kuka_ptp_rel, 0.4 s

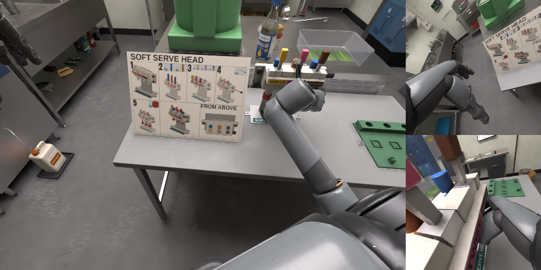R joints -6 33 10 117 -17 -93 134, 470 -569 129, 70 -32 -64, -50 -86 -11, 13, tips 14 25 123, 25 65 125, 6 45 63, -14 43 56. L joints 92 78 -50 107 -88 92 -140, 485 133 391, -4 6 -100, -98 19 6, 96, tips 17 13 122, 29 -106 123, 6 -107 125, -18 -107 121. Torso joints 602. Base. Head -24 50. Camera 122 -33 553, 59 -26 -76, -41 -91 0

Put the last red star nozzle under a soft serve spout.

R: PTP_REL {A1 0.14, A2 -0.01, A3 -0.04, A4 0.02, A5 -0.04, A6 -0.14, A7 -0.06}
R: GRIP(0.0)
R: SET_thumb({thumb_x 1.5, thumb_y 8.1, thumb_z -3.1})
R: SET_index({index_x -1.0, index_y -7.4, index_z -3.8})
